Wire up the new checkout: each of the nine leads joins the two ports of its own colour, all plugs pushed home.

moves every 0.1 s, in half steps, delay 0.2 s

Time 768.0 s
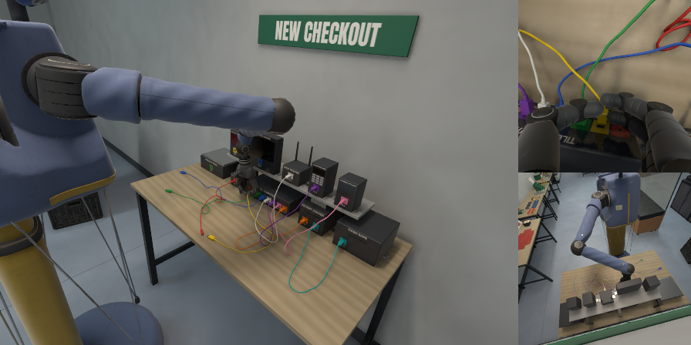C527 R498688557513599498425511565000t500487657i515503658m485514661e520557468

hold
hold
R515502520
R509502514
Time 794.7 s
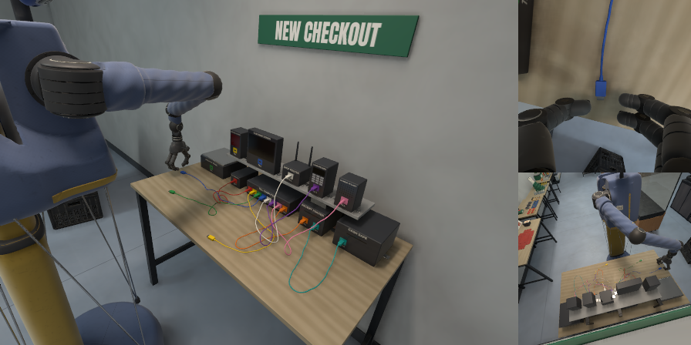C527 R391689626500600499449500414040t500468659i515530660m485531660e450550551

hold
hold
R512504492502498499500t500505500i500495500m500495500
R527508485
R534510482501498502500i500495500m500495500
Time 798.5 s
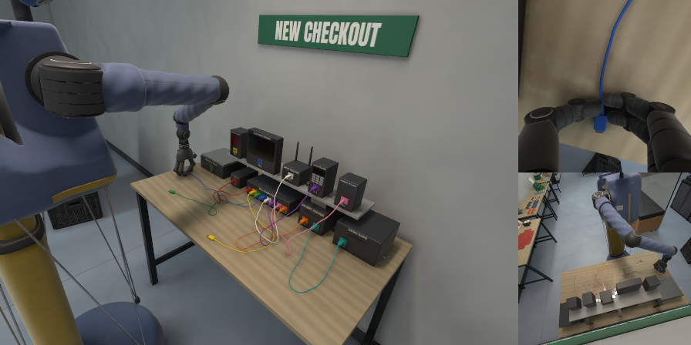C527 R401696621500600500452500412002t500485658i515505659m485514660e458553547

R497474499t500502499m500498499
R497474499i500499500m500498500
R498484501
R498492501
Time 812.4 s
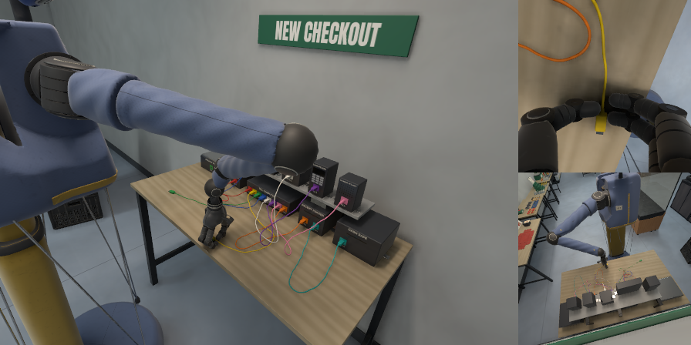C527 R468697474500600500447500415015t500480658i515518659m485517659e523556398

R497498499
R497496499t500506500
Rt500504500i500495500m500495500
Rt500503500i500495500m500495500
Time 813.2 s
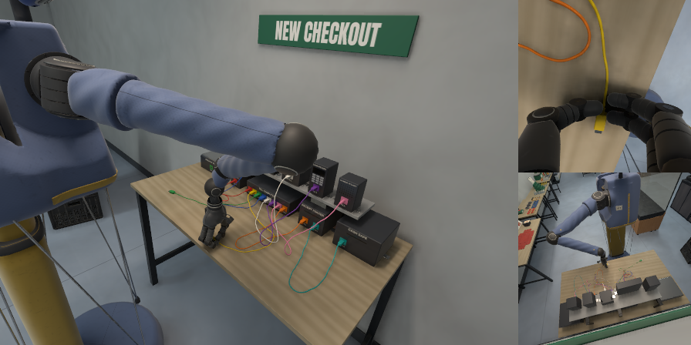C527 R468697473500600500447500415004t500486659i515512660m485514661e523556397

Ri500495500
Ri500495500
Rt500502500i500500499m500499500
Rt500504498i500499499m500497499
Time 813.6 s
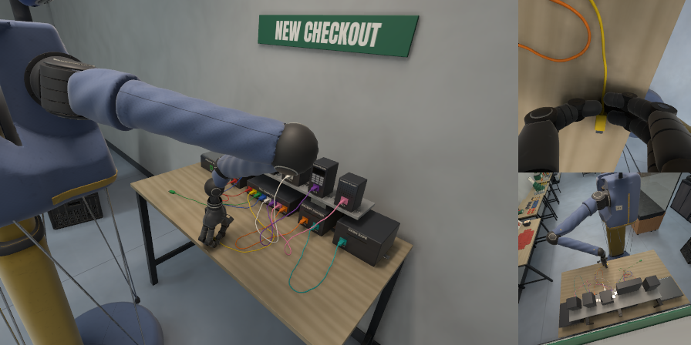C527 R468697473500600500447500415004t500484659i515506660m485515660e523556397

Rt500506497i500498498m500496498
R496496501m500495498
R498490501i500497498
R498482501t500504498
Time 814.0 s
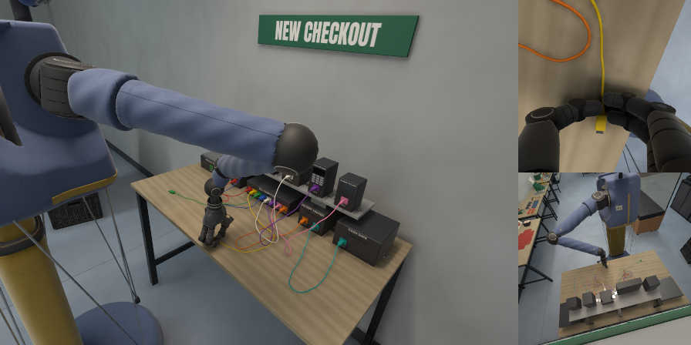C527 R468697473500600500447500415001t500486658i515506660m485514660e523556397

R497476499
R496474499i500497499
R496474499
R496478501t500505498
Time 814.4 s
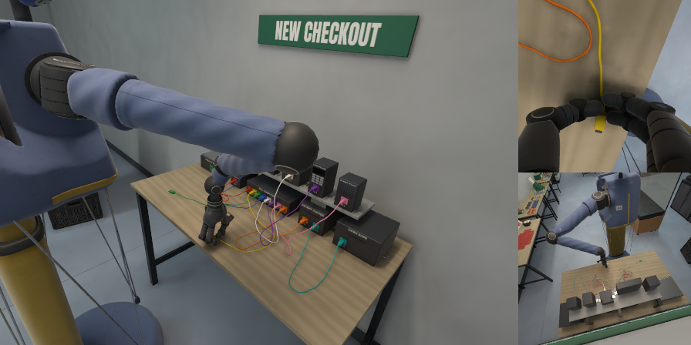C527 R468693473500600501447501415000t500486658i515505659m485513660e523554396

hold
hold
R497498499i500497498m500496498
hold
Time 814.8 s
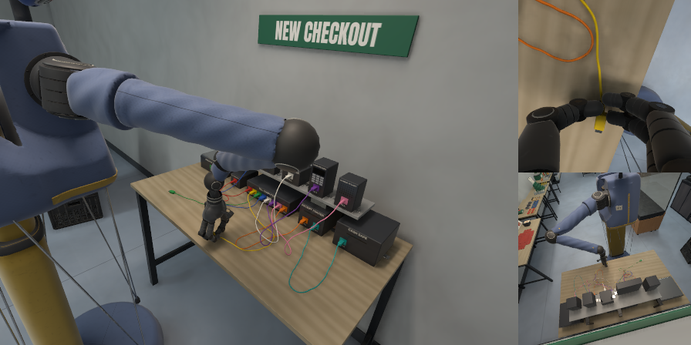C527 R468690474500600500447500415000t500487658i515505660m485513660e523553396

hold
R483490518499512498500e509496527
R466480537500524500500e511496558
R453474554500528500500
R444470565500528500500
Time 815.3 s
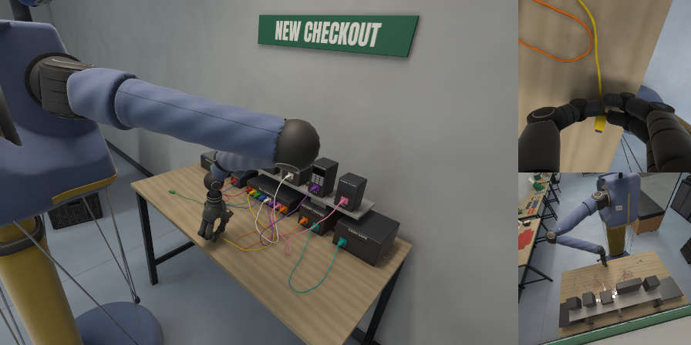C527 R466689476501600501442501419000t500487659i515505659m485513660e525553403

R434466575500526500500
R429460583500526500500e505498635
R427458585500528500500e500488644
R429458585500528500500
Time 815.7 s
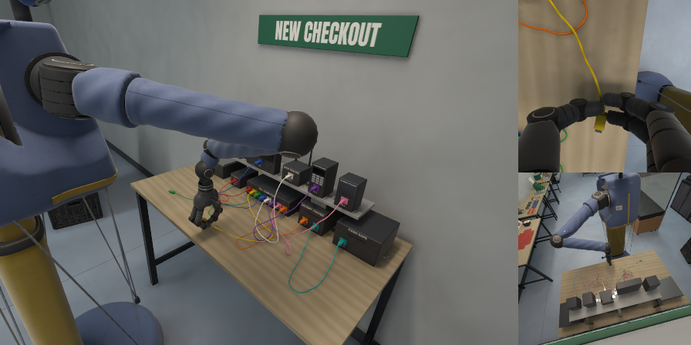C527 R453683490500600500427501432000t500487658i515505659m485513660e527554429

R430456587500528500500
R432456588498528501500
R434456587500528500500e473480621
R437454589500528500500e469474614
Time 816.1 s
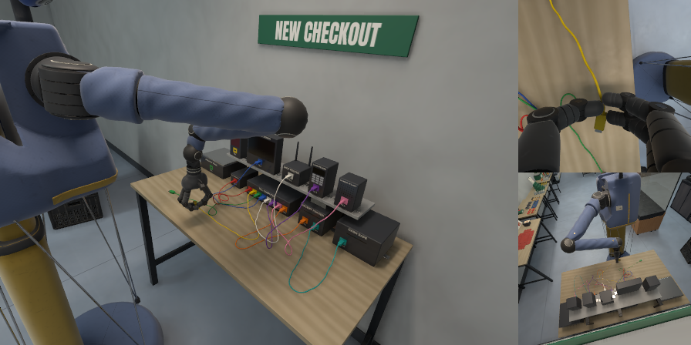C527 R439674509501600500414501449000t500487658i515505659m485513660e523551460

R442452591501528502500e466470600
R446450590501526502500
R459442592502528499500
R476436592502528499500
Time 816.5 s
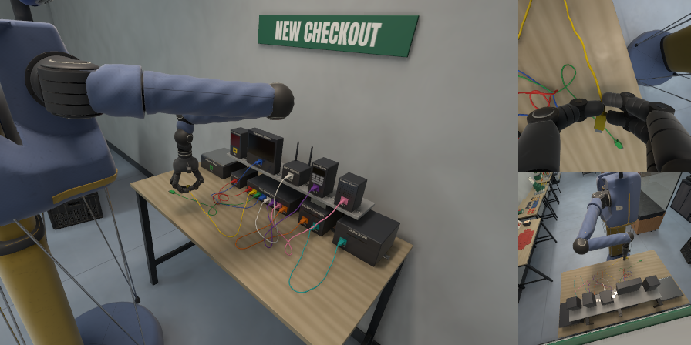C527 R426664528500600500405500468000t500487658i515505659m485513660e514544485

R498430589500526500500
R515426588500526500500e490446520
R529428585500528500500e493448511
R541438583500528500500e495450504
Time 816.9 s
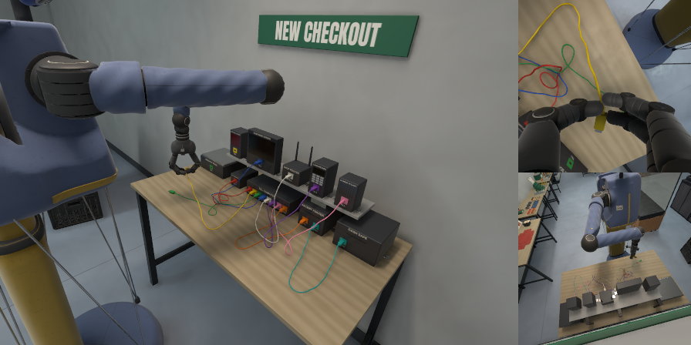C527 R423650548501600499401501488000t500487658i515505659m485513660e509534496

R555456583502528499500e496430499
R569476580502526499500e485404505
R582500574502526499500e483412506
R587520564502528499500e495464497
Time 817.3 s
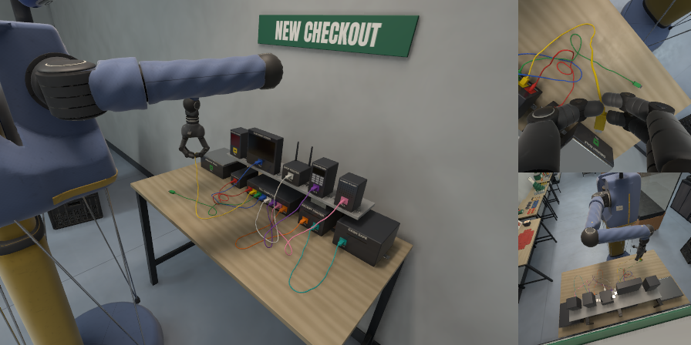C527 R433639566500600499400500509000t500487658i515505659m485513660e506517498

R584526554502528499500e503508497
R573526547502528499500e509528495
R558522542502528499500e503528503
R544516536501526497500
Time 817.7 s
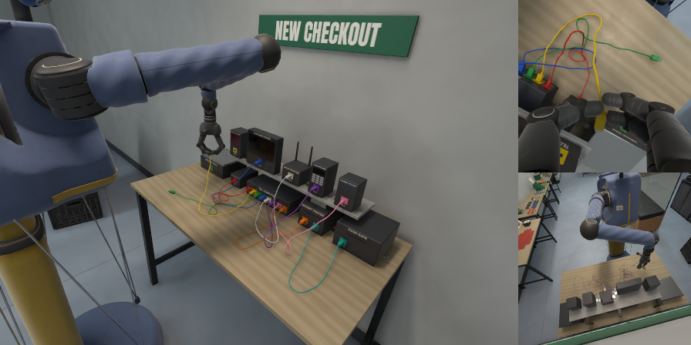C527 R452643581500600499405500530000t500487658i515505659m485513660e506514498

R526508527503526491500
R512504517504528486500
R504500511501528485500
R504498507499524484500
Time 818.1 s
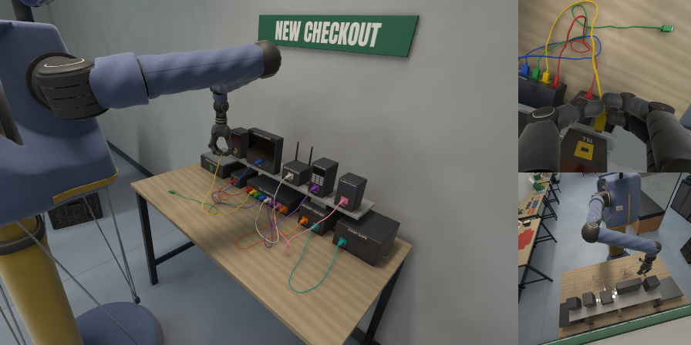C527 R461647588503600500413503549000t500487658i515505659m485513660e504517501

R505498509501516489500
R505498509501506496500
hold
hold
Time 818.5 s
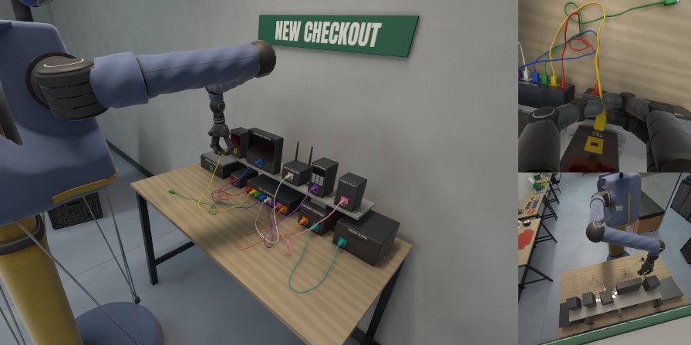C527 R463647590512599499422510562000t500487658i515505659m485513660e501517505

hold
hold
R508490510499498498500
R519486519
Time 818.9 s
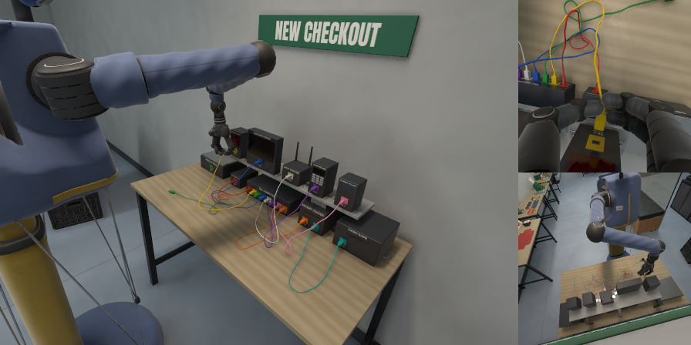C527 R463647590512599499422510561000t500487658i515505659m485513660e501517506

R516492518500498500500
R508502512
R505504509e497504505
R504504507e494500508
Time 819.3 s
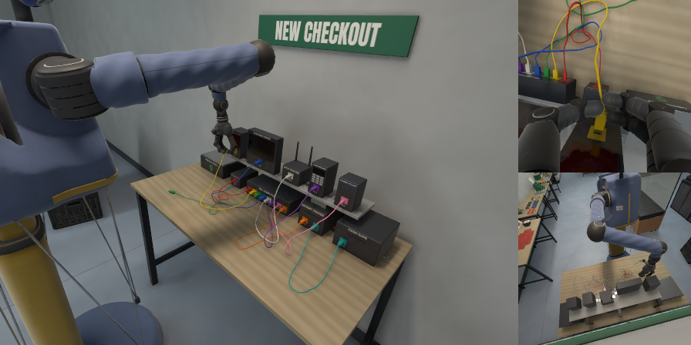C527 R467646594512599499421510560000t500487658i515505659m485513660e501517507

R502500506e497504505
R501498502
R501496502
hold
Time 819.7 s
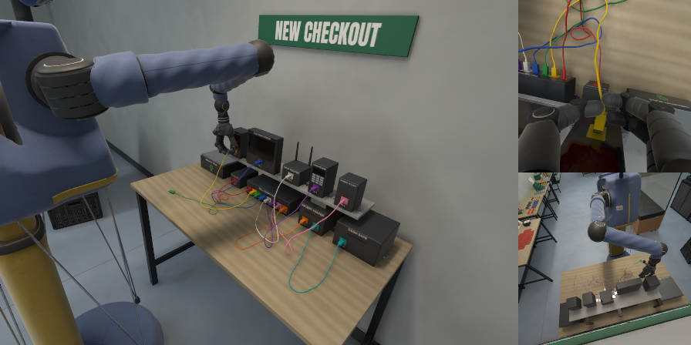C527 R468647595512599499421510560000t500487658i515505659m485513660e500517507

R501496502
hold
hold
R502496506t500506497i500496498m500494498
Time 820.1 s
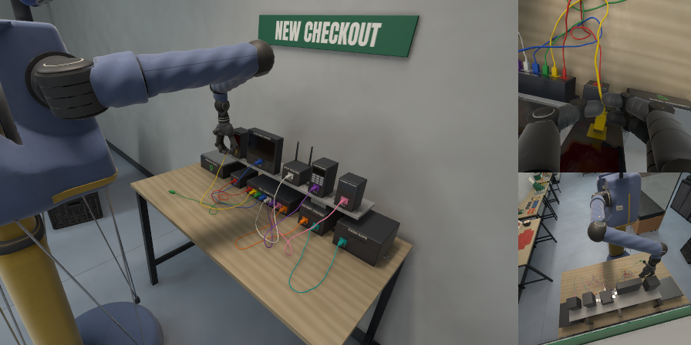C527 R468647595512599499421510560000t500487658i515505659m485513660e500517507

R504494507t500509494i500493496m500491496
R507492508t500511493i500491495m500490495
R509492509m500489495
R510492511
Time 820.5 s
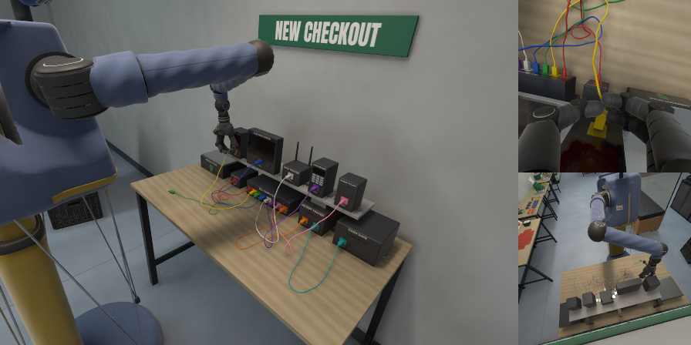C527 R468647596512599499421510560000t500488658i515504659m485514660e500517508

R513494513
R513496513
R509496509
R509496509
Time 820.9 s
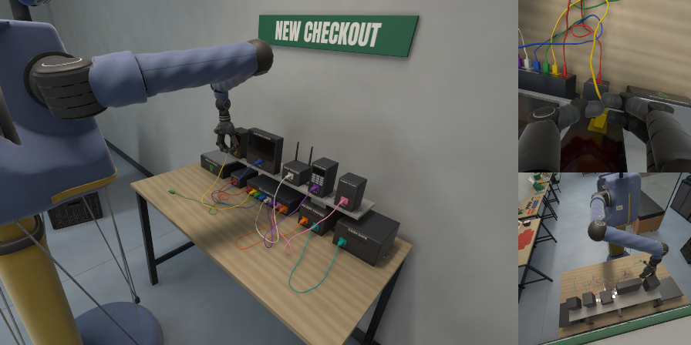C527 R469646596512599499421510560000t500488658i515504659m485514660e500517508

hold
hold
R506496506
R504494505t500503497i500500498m500495497
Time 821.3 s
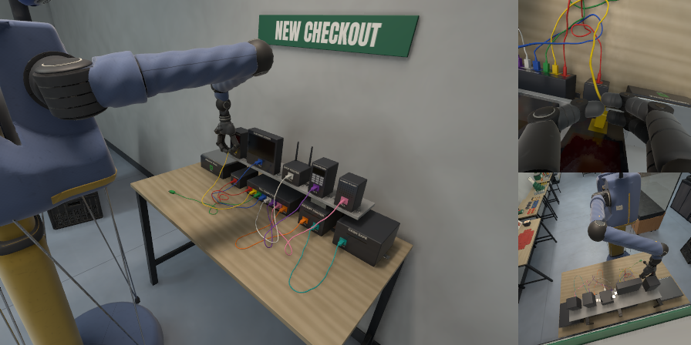C527 R469646596512599499421510560000t500488658i515504659m485514660e500517508

R501494502t500491500i500515501m500507499
R496494501t500481501i500521500m500516499
R494492502t500479502i500524501m500517500
R494488500t500482502i500517501
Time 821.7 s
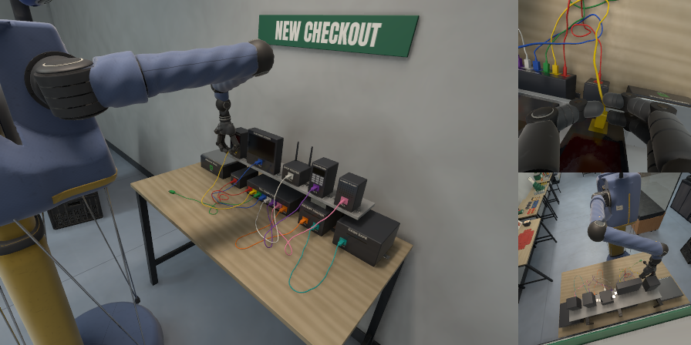C527 R469646596512599499421510560013t500481657i515514659m485519659e500517507

R490480495t500493501i500509501m500505501e492472503
R485474488500498500500t500500499m500501500e488452502
R472476473498488507500t500503499e500462487
R460478463498478513500
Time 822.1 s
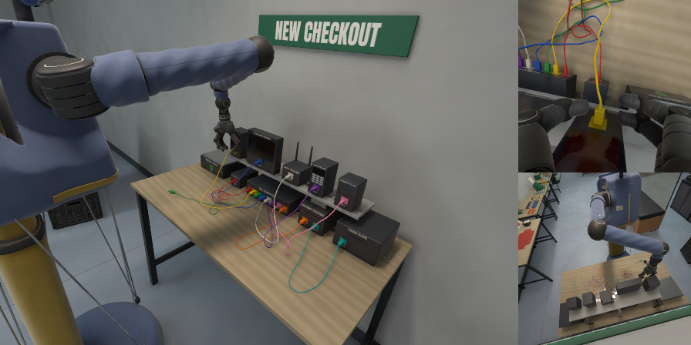C527 R468643596512599499420510560042t500466659i515530660m485531660e498510508

R447470456499474517500
R436460460499472517500
R416472465499466511500
R398494471499462504500e487492517
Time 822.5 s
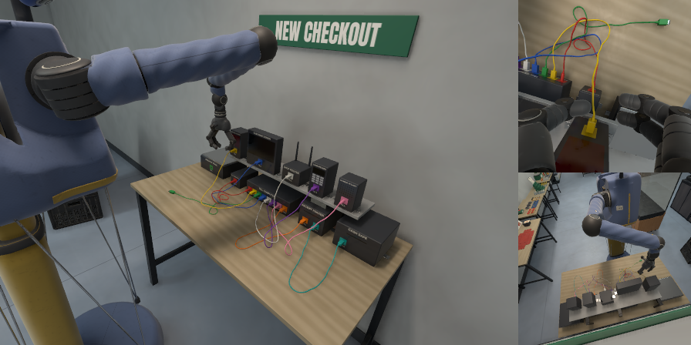C527 R457637587502600500410502544040t500468658i515531660m485531660e502506500

R394524474498460501500e477504537
R402544478498460501500e479528543
R408558476498458501500e486556540
R413562474500458500500e484560541
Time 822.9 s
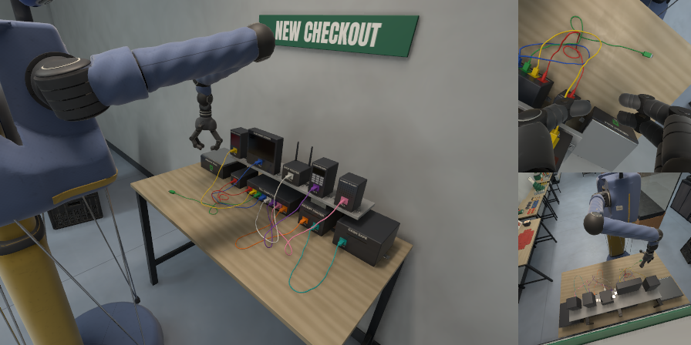C527 R436641581501600500401501516040t500468658i515531660m485530660e498506507

R415564474500460500500e475548546
R414566476500460500500e468544551
R413568479500460500500e465548552
R415570480500460500500e464552550
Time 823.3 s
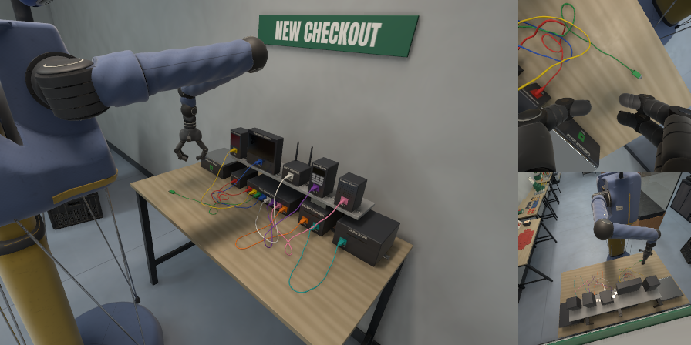C527 R418655575501600500401501485040t500468658i515531660m485530660e492517518

R423574479501460502500e465552546
R432578479501460502500
R443576481500460500500
R450574483500460500500
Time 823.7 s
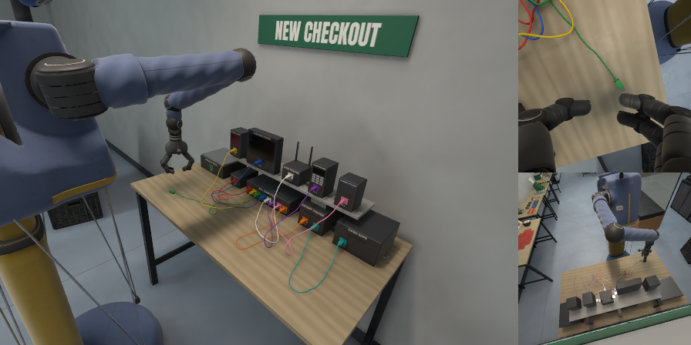C527 R402671571500600500410500456040t500468658i515531660m485530660e483528529

R462560487500460500500
R472544491500460500500
R480528492500460500500e484510516
R488518496500460500500e487500513
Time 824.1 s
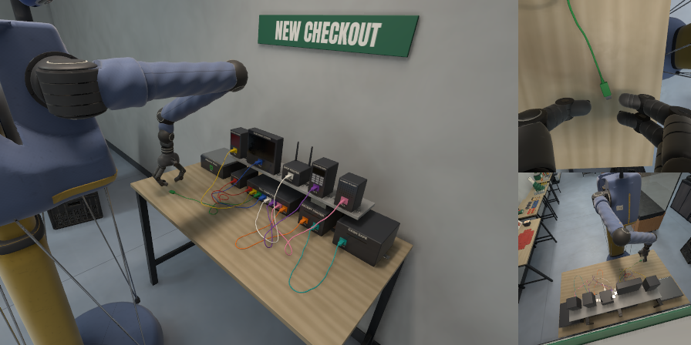C527 R393685568500600499428500430040t500468658i515531660m485530660e476537535

R493508498500460500500e489492510
R496502499500464500500
R496498501502476499500
hold
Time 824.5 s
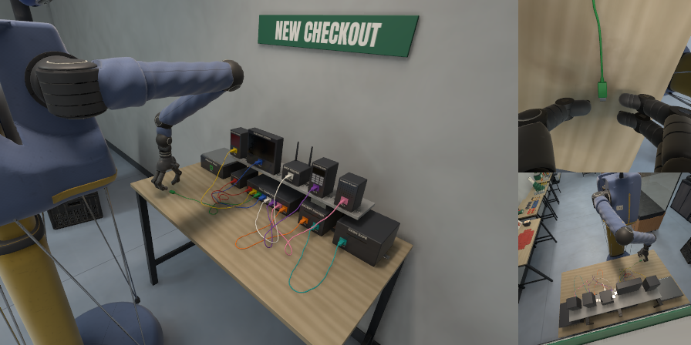C527 R392688567500600499452500412040t500468658i515531660m485530660e472536538

R497498499500500500500
hold
R502498499t500504500i500496500m500496500
R513504494t500507500i500493500m500493500
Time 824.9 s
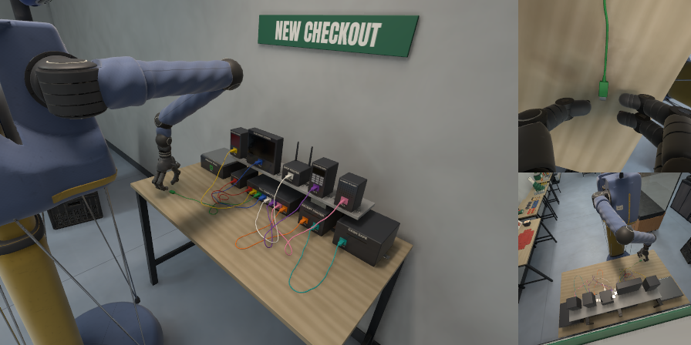C527 R392688567500600500455500411040t500468658i515531660m485530660e472536538

R523510488t500505499i500496499m500496499
R528512484t500501500i500497500m500498500
R528510484t500501500i500495500m500495500
R527510485t500502501m500496501
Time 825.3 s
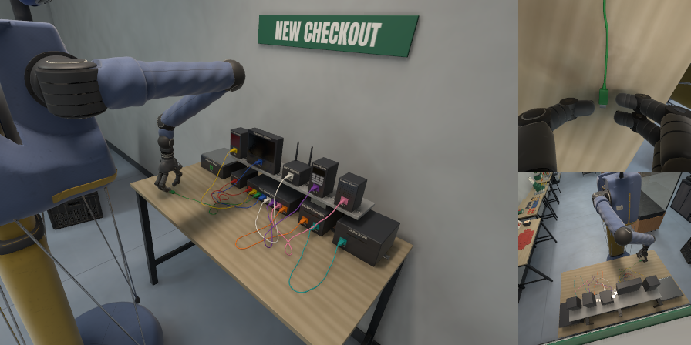C527 R397690565500600500455500411029t500474658i515525660m485525659e476537535

R523512486500498500500t500503500m500496500e520504485
R514516491t500504500i500498500m500497500e513510489
R505520496500500500500t500503499i500497499m500497499e511518494
R499518498t500509495i500491496m500491496e506524494
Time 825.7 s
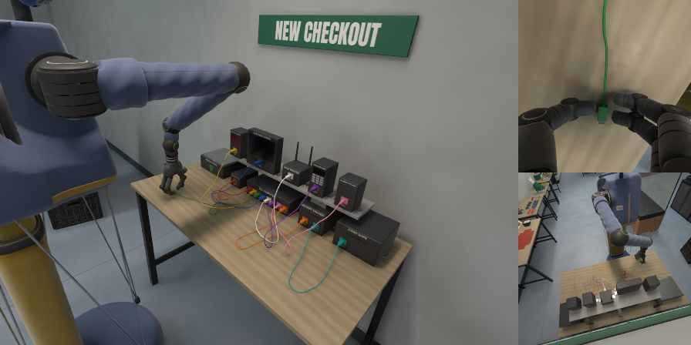C527 R402693562500600500456500410022t500476658i515521660m485521660e480538532

R497514499t500501500i500499500m500499500e513534487
R498508501t500505499i500496499m500496499e516534484
R500506500t500497503i500504502m500504502e514530485
Re508518491
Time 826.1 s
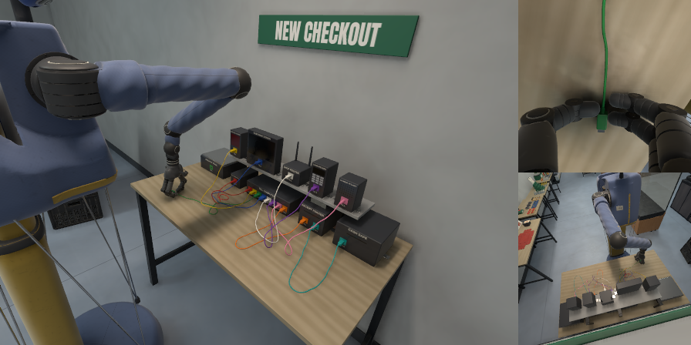C527 R402697562500600500455500411013t500481657i515517659m485517659e482544530

hold
Rt500498501i500502501m500502501
Rt500498501i500502501
Rt500504501i500497501m500497501
R496500499t500505501i500496501m500496501
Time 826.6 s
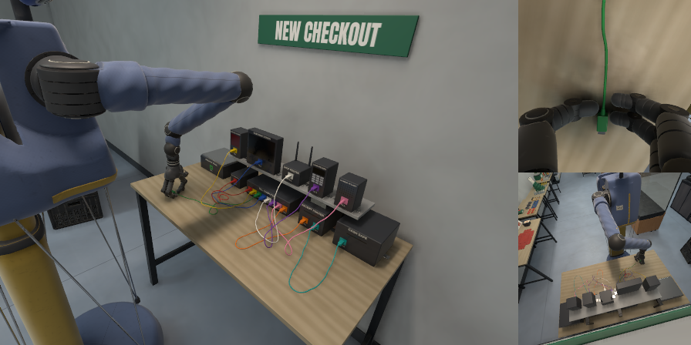C527 R402697562500600500455500411017t500479658i515519659m485519659e482546529

R494500500t500505500m500495500
Rt500504500i500495500m500495500
Rt500503500i500495500m500495500
Rt500503500i500495500m500500501
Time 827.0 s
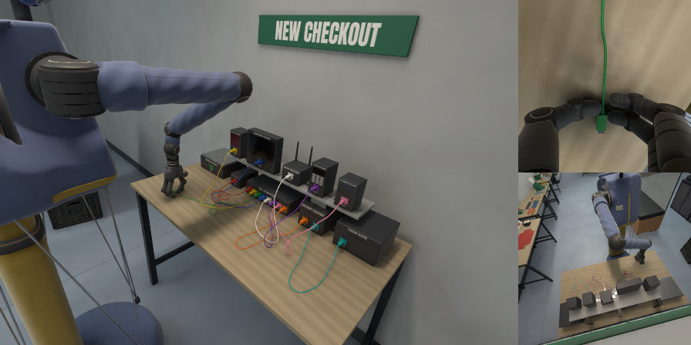C527 R402697562500600500455500411008t500484659i515515660m485515660e482546529

Rt500498500i500495500m500501500
Ri500495500
Ri500495500
Ri500495500
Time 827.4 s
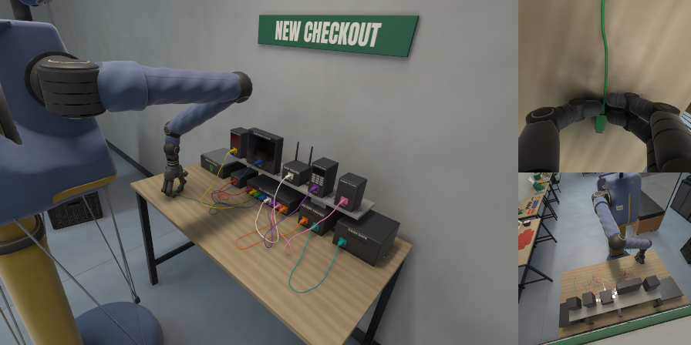C527 R402697562500600500455500411005t500484659i515509660m485514660e482546529

Ri500495500
Rt500502500i500500499m500499500
Rt500504499i500499499m500497499
Rt500506497i500498498m500496498
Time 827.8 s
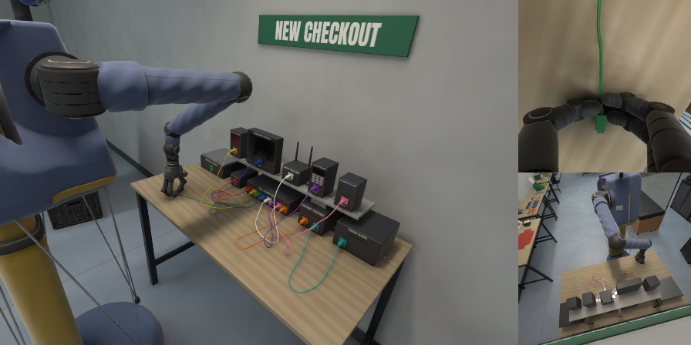C527 R402697562500600500455500411004t500483659i515505660m485514660e482546529

hold
R496494499t500505498m500496499
R496486499
R498480501t500504499i500498499
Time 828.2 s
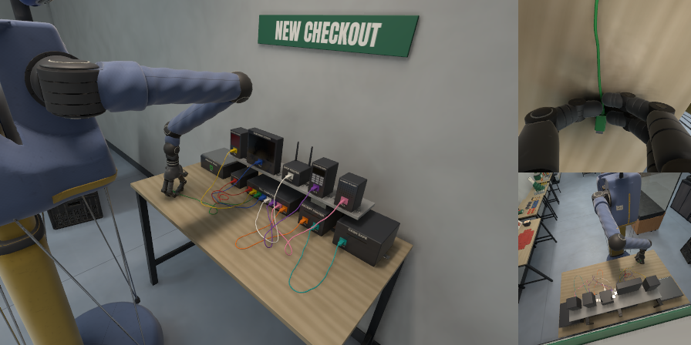C527 R402697562500600500455500411001t500486658i515505659m485513659e482546529

R498476501t500502499i500499500m500497499
R498474501m500498499
R497476499t500502499
R497484499
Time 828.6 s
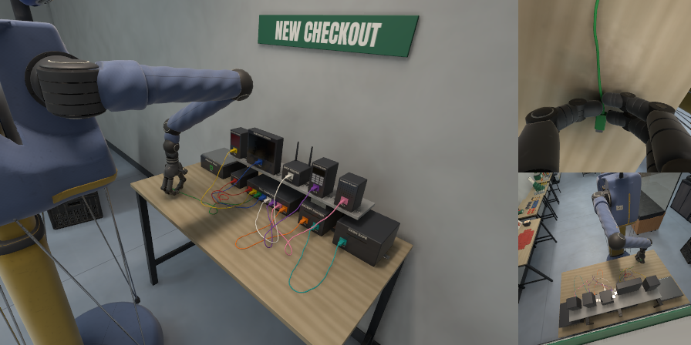C527 R402692562500600500455500411001t500486658i515505660m485513660e483543529

hold
hold
hold
hold
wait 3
